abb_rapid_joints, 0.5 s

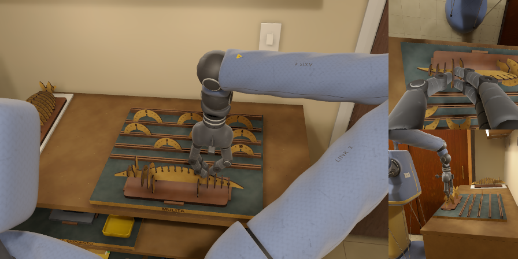R joints 126 47 -116 129 -71 21 80, 587 -212 122, -2 9 -100, 0 100 9, 0, tips 0 -12 176, 15 10 178, -15 11 178. Torso joints 587. Base. Camera -147 -307 905, 75 14 -65, 15 -99 -4
MoveAbsJ [126.5,47.2,-116.3,129.2,-71.0,21.3,80.5], vmax, fine, tool0;
g_MoveTo 0.0;
Set_thumb [0.0,-11.7,176.2];
Set_index [15.2,10.0,178.0];
Set_middle [-15.2,10.7,177.8];
Set_torso [587.2];
Set_base [0.0,0.0,0.0];

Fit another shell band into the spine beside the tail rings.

MoveAbsJ [128.5,47.0,-116.4,129.0,-71.3,23.3,80.4], vmax, fine, tool0;
g_MoveTo 7.6;
Set_thumb [0.0,-15.6,176.3];
Set_index [15.2,15.0,178.1];
Set_middle [-15.2,14.1,177.9];
Set_base [0.0,0.1,0.0];
